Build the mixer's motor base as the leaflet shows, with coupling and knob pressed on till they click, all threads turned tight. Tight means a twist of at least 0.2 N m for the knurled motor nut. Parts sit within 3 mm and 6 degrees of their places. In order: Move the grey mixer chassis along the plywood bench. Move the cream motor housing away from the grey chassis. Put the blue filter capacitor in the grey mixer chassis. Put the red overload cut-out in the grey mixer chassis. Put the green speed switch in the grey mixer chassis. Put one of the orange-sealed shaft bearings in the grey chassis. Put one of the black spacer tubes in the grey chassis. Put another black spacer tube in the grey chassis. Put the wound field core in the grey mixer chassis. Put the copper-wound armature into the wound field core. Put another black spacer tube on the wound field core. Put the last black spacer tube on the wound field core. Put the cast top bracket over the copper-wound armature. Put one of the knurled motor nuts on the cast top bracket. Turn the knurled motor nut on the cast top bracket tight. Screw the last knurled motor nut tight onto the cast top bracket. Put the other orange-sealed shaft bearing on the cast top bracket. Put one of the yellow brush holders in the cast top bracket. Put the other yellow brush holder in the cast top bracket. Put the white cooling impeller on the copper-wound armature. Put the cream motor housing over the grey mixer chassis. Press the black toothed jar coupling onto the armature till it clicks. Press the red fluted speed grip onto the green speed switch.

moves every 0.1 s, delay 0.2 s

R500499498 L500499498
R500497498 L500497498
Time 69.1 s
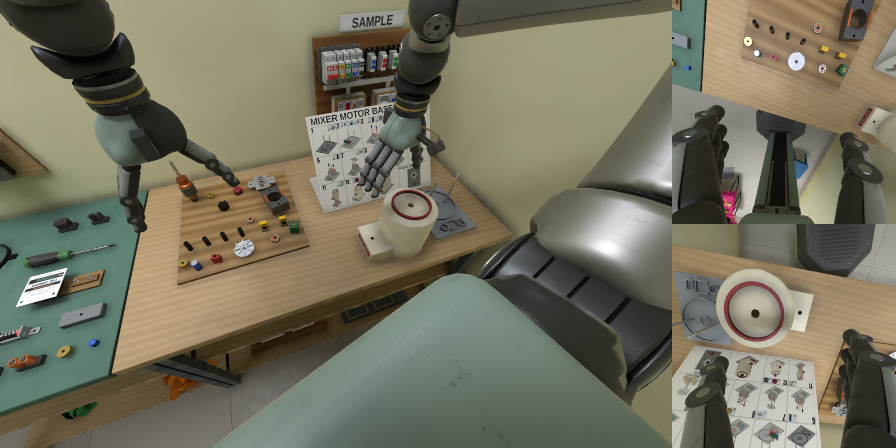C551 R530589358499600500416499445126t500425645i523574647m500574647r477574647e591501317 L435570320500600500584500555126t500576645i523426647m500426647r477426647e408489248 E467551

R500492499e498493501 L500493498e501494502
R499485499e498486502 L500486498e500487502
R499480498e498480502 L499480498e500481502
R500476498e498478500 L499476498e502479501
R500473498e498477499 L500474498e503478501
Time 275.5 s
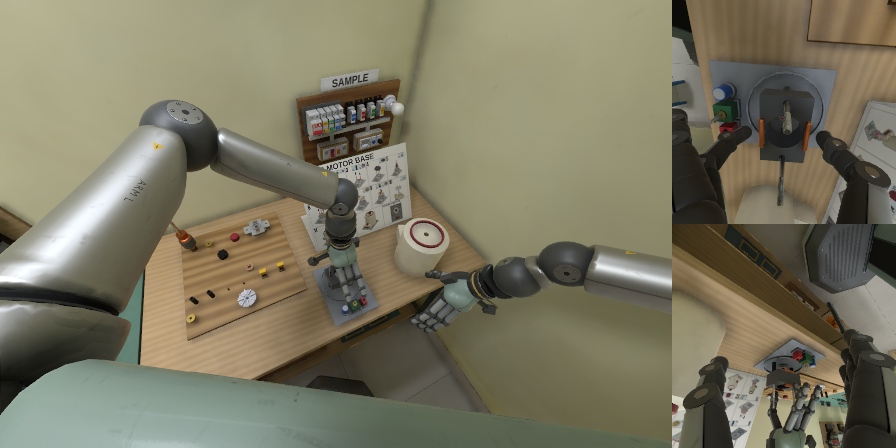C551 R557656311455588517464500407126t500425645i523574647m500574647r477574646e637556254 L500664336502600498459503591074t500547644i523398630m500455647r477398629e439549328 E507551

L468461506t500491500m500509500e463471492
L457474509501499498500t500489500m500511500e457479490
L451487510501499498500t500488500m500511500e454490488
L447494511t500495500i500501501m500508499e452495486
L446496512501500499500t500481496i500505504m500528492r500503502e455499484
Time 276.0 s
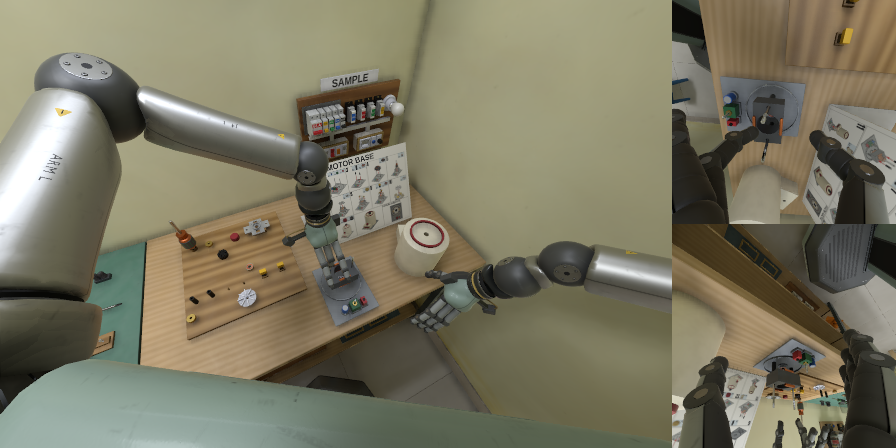C551 R557656311455588517464500407126t500425645i523574647m500574647r477574646e637556254 L485645339506600500458503591055t500537645i523398629m500465647r477398629e421535325 E507551

L446498511501499498500t500499500i500499500m500501500r500500499e456499481
L447498511t500496500i500499499m500503500r500499499e459502480
L447498511501500499500t500504501i500497498m500490503e458510478
L447498511501500499500t500502501e459512476
L447498511501499498500m500495501e465514476
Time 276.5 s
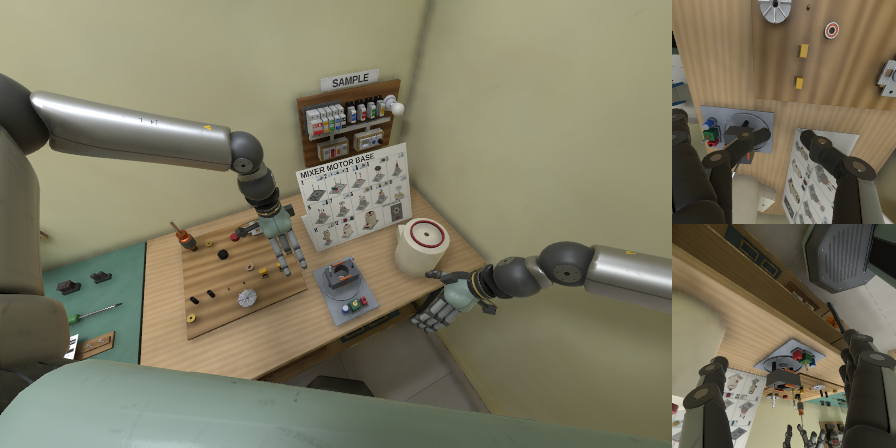C551 R557656311455588517464500407126t500425645i523574647m500574647r477574646e638556254 L457643346509600501457503590033t500528644i523398630m500477645r477398629e396534315 E507551

L448497512e467512475
L447498511501499499500
L447498510501499499500
L449497511501499498500
L448497511e484509482
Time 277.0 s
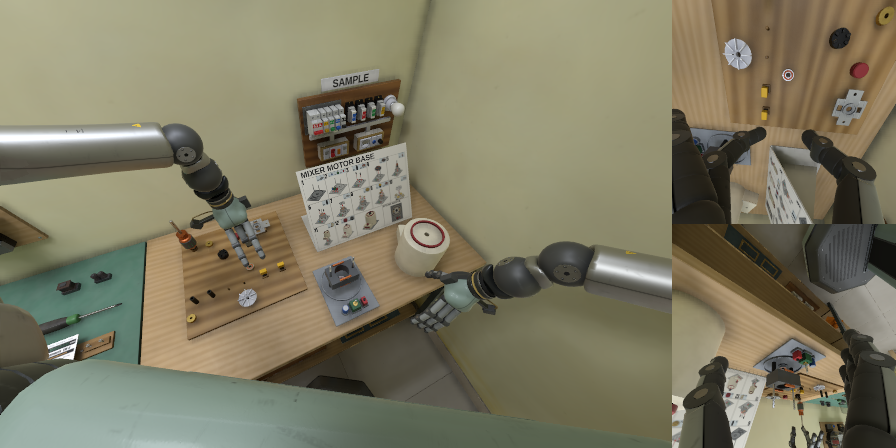C551 R557656311455588517464500407126t500425645i523574647m500574647r477574646e638556254 L429642353512599503456503590040t500530645i523397629m500472646r477398629e376540301 E507551

L448497511501499499500
L447498511501499499500
L448497511501499499500
L449498511501499499500
L451498511501499499500
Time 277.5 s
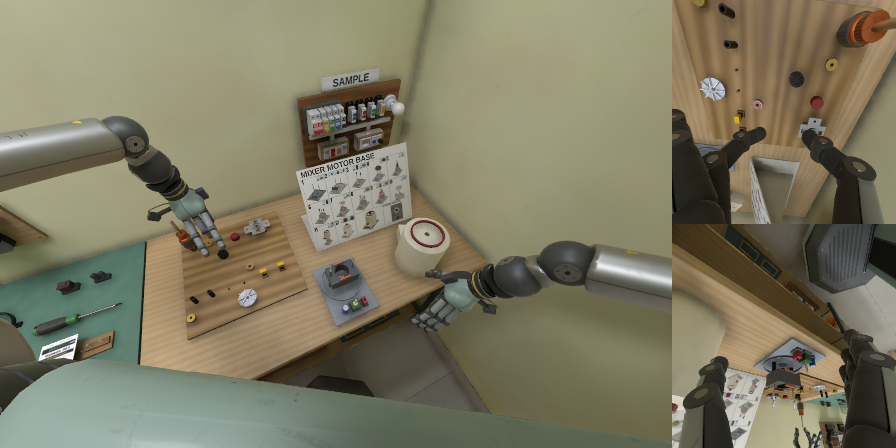C551 R557655311455588517464500407126t500425645i523574647m500574647r477574646e638556254 L400641360515599505455503589040t500530645i523397629m500472646r477398629e367544291 E507551

L452497511501499499500
L457497509501500499500
L464498507501500499500
L472498506
L478498504
